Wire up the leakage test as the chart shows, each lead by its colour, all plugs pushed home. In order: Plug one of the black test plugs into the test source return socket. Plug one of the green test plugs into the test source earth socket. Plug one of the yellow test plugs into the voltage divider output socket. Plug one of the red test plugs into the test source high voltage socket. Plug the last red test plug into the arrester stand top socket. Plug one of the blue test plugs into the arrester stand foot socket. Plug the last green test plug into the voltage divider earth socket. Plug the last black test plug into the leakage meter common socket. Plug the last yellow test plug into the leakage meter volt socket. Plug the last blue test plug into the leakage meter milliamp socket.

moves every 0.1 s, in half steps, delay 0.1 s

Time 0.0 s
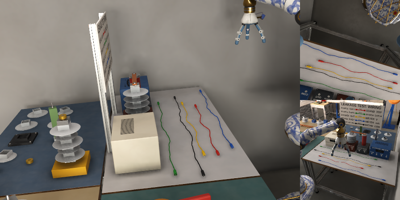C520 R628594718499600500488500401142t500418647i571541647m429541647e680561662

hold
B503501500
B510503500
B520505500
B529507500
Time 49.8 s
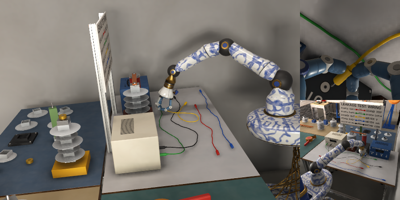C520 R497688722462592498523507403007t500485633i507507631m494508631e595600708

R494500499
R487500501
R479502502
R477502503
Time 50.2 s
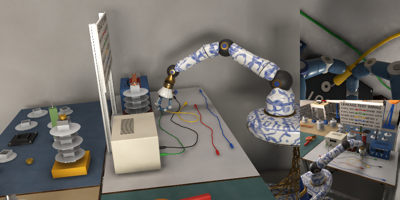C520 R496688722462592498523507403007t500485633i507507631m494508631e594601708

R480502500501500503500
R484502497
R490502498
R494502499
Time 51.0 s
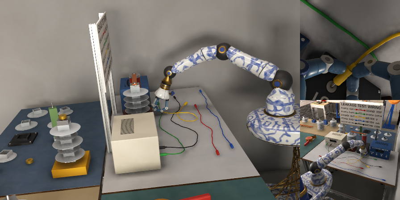C520 R491689722461592498523507403007t500485633i507507631m494508630e590605707

hold
hold
R498496499
R498492499499500502500
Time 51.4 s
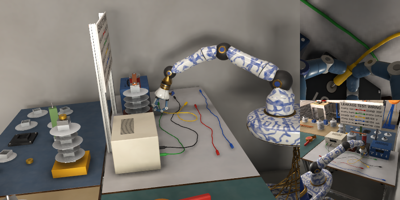C520 R491689722461592498522507403007t500486633i507508631m495508630e590605707

R498488499499502506500
R498484499500502511500
R496482498499502517500
R496480498499502522500
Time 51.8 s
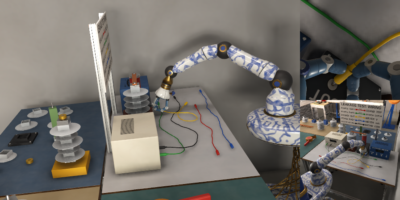C520 R491688722458591498521508403007t500486633i507508631m495508631e592603708

R495480498498504523500
R493480497498502523500
R495486498500502520500t500518487i482487483m514486484
R496490498501500513500
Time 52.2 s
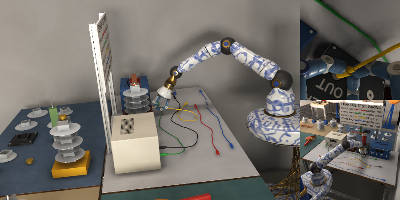C520 R490685722445583498518510402006t500486633i507507631m496508631e597598710

R495494498
R495498498500500500500
R495500498500500496500
R493502497
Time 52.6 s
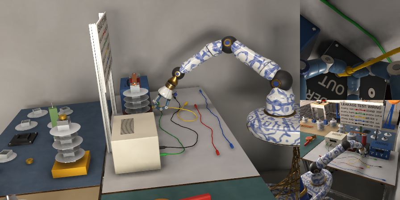C520 R490685723441581499517511402006t500486634i507507631m496508631e599597711

R495502498501500498500
hold
hold
hold
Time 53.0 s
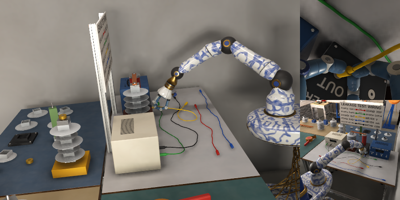C520 R490685722443582499516510402006t500486634i507507631m496508631e598598710

R492498499
R490498498
R486498496
R482498496
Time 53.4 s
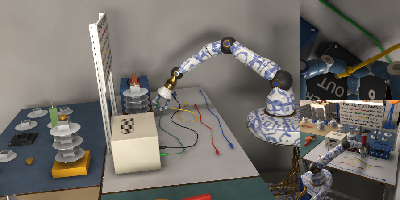C520 R490685722443582499516510402006t500486633i507507631m496508631e597598710

R480498496
R483498495
R487498494
hold
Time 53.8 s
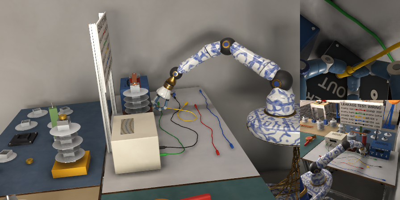C520 R489685722443582499516510402006t500486633i507507631m497508630e596599710

hold
hold
hold
hold
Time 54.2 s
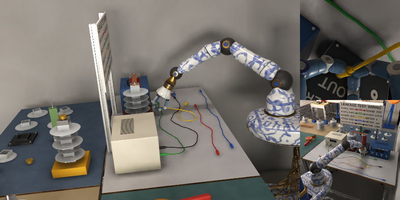C520 R489685722443582499516510402006t500486633i508507631m497508630e596599710

hold
R489498495
R493498497
R497500497
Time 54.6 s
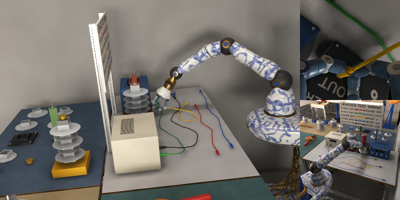C520 R489685722443582499516510402006t500486633i508507631m497508630e596599710

R501500498
R503500499
R505500498
hold
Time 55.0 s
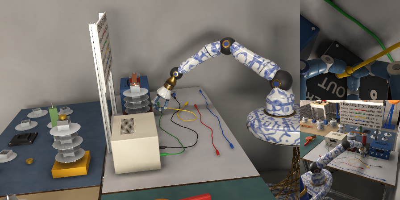C520 R489685722443582499517511402006t500486633i507506631m496508631e597599710

hold
Ri483488484m514488485
Rt500513491i489491490m508492490
Rt500501497i502498498m496499498
Rt500493499i511504501m487504501
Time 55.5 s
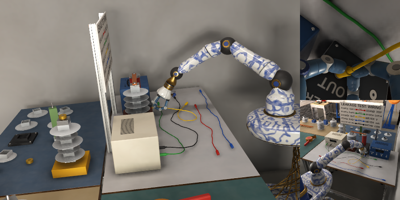C520 R489685722443582499517511402006t500485634i507507631m496508631e597598710

Rt500493499i513504502m487505502
Rt500493500i512505502m488503503
Rt500497500i505502501
Rt500499500m494500502
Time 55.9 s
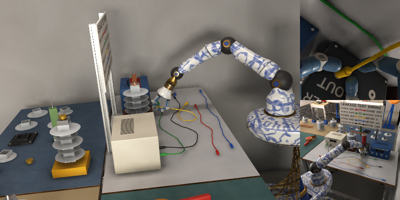C520 R490685722443582499517511402026t500477633i519511632m485512632e597598710

Rt500501500m494500502
Rm493500502
R496500498m493499502
Rm492499502
R499498497
R502498496m491500502
R503496497
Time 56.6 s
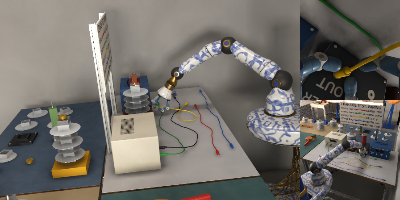C520 R490685722442582499517511402027t500478633i519511633m483510632e598598711

R508488497m492501503
R516476498
R527458499
R534448502m503500499
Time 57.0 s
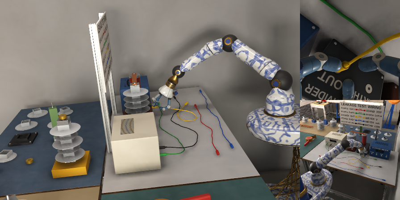C520 R492682722442582499517511402032t500478633i519511633m475511634e599595710

R532450501m505500498
R525460502m505500498
R514478502m503500499
R504492500
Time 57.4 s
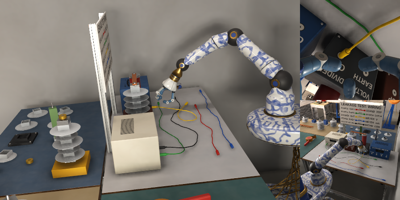C520 R499672722442582499517511402029t500478633i519511632m479511633e606587709

Rm501500500
R500500500
R503498499t500498500i502501500m498501500
R508494486499496497500
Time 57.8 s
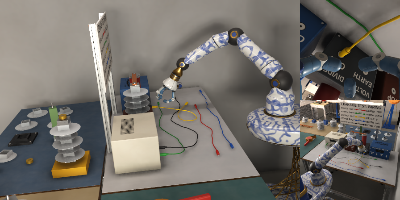C520 R499672722443582499517511402029t500478633i519511633m480511633e607587709

R517488466499492497500
R532482438501484494500i501501500
R546480411500476489500
R554484393502470486500
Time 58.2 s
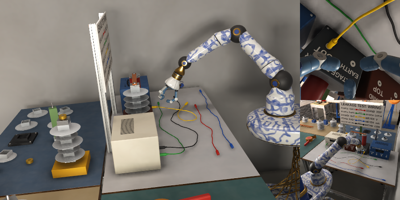C520 R504670712446584495525510404033t500476633i521512633m478512633e610583708

R558490388503464484500
R560494384504462482500
R560498384504462482500
R561500383505460483500
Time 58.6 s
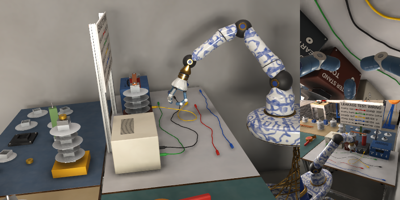C520 R516668689458589485549509413033t500476633i522512633m478512633e615576702

R561502383505460483500
R561502383507460484500
R562502381509460484500
R562504381511460485500
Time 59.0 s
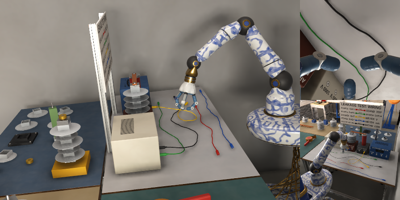C520 R530669664473594481572507430033t500476633i522512633m478512633e616571695

R562506381511460485500
R559508382511460485500
R559508382513462486500
R561510383514462489500
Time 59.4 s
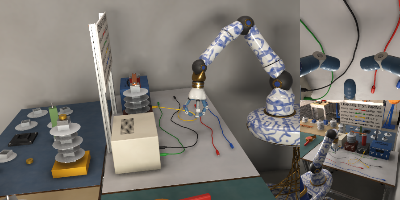C520 R543670640487598484589504454033t500476633i522512633m478512633e613569685

R561512383515460491500
R561514383515460491500
R558518384514462493500
R557520387513466495500
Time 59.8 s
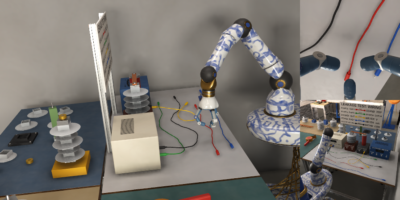C520 R556673615497600493598501481033t500476633i522512633m478512633e607570673

R552524396511472496500
R544526416507482499500
R533528436503490499500
R521522457500496500500
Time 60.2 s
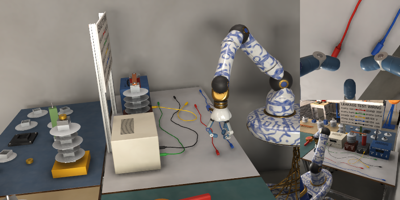C520 R566679596500600500600500498033t500476633i522512633m478512633e600575659

R513518475
R507508490
hold
hold
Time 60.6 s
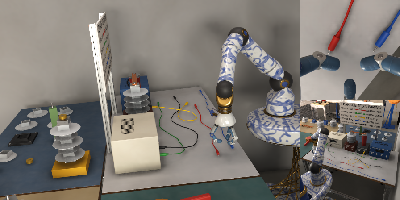C520 R568682591500600500600500499033t500476633i522512633m478512633e597577654

hold
R495506502
R487514505
R477526507
R472538509500498500500
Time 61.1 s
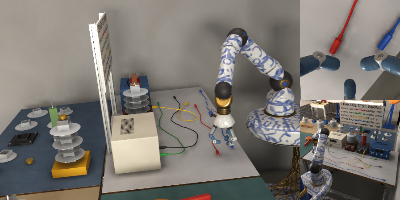C520 R567684591500600500600500499033t500476633i522512633m478512633e596578654

R473544508
R477546507
R486540507
R492530503
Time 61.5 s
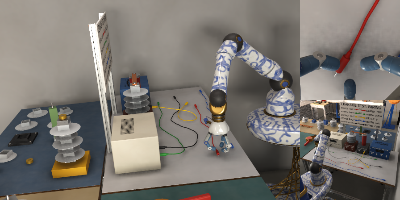C520 R561693593501600500600499500033t500476633i522512633m478512633e591584653

R497518501
R498510499
hold
R500502500
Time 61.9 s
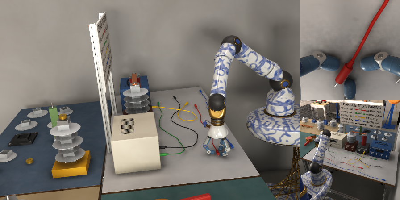C520 R561696593500600500600500500033t500476633i521512632m479512632e589586652

Rt500499500
hold
R500502500500498500500t500503500i498499500m502499500
Rt500505500i496498500m504498500
R500500500500498500500
Rt500503500i496498500m504498500
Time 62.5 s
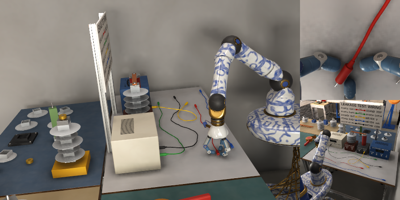C520 R560696593500600500600500501029t500478632i520512632m480511632e589586652

Rt500503500i496498500m504498500
Ri496498500m504498500
Rt500503500i496498500m504498500
Rt500503500i496498500m504498500
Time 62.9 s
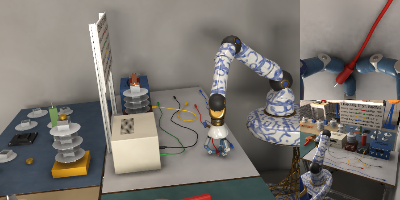C520 R560696593500600500600500502020t500482632i515509632m485509632e589586652

Rt500499500i496498500m499500500
Rt500498500i496497500
Rt500505497i494496495m507495495
Rt500512493i488492489m515491489
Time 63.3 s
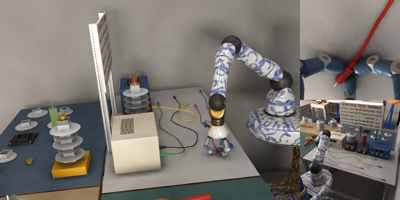C520 R561696593500600500600500502016t500482632i511507633m485509632e589586653

Rt500515491i487491487m517490487
R500496500t500511494i490493492m511493492
R500488500t500511494m509492493
R500472500
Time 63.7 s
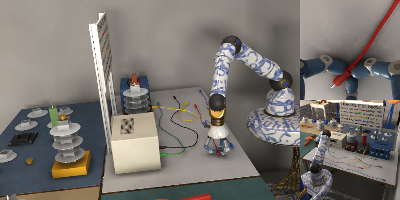C520 R561696593500600500600500502008t500485631i507506629m493507629e589586653

R500456500t500511493i490492492m509492492
R500454500
R500462500
R500478500t500512493m510491492
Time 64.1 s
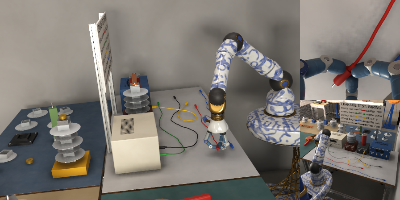C520 R561689593500600500600500502007t500485632i507506630m493507630e592582654

R500492500
hold
Ri489492492
R499498502
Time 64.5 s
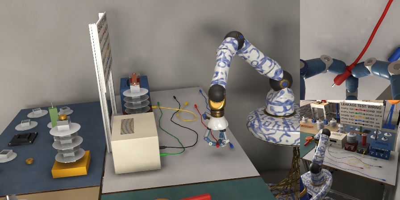C520 R560686593500600500600500502007t500485632i508506630m493507630e593581655

R495486507498506499500
R487474514496516500500
R472464529492532503500
R457460542488546503500
